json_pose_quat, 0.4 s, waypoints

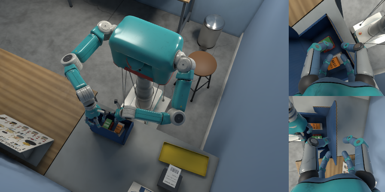R 566 -15 320, 23 28 -93, 77 -64 0, 44, tips 0 -29 123, 28 0 123, 0 29 123, -29 0 123. L 429 3 126, -3 -49 -87, -96 -23 16, 34, tips 0 24 123, 23 0 122, 0 -24 122, -23 0 122. Base. Camera 806 362 1435, -40 -18 -90, -45 89 2
{"right": {"position": [0.566, -0.015, 0.320], "rotation": [0.080, -0.891, -0.415, -0.168], "gripper": 0.044, "thumb": [0.000, -0.029, 0.123], "index": [0.028, 0.000, 0.123], "middle": [0.000, 0.029, 0.123], "ring": [-0.029, 0.000, 0.123]}, "left": {"position": [0.429, 0.003, 0.126], "rotation": [0.210, 0.772, -0.583, 0.141], "gripper": 0.034, "thumb": [0.000, 0.024, 0.123], "index": [0.023, 0.000, 0.122], "middle": [0.000, -0.024, 0.122], "ring": [-0.023, 0.000, 0.122]}, "base": [0.000, 0.000, 0.000]}

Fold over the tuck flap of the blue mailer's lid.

{"right": {"position": [0.570, -0.015, 0.320], "rotation": [0.067, -0.891, -0.414, -0.173], "index": [0.029, 0.000, 0.123]}, "left": {"position": [0.408, 0.019, 0.118], "rotation": [0.279, 0.858, -0.388, 0.190], "gripper": 0.033, "thumb": [0.000, 0.023, 0.122], "index": [0.023, 0.000, 0.124], "middle": [0.000, -0.024, 0.123], "ring": [-0.024, 0.000, 0.123]}}
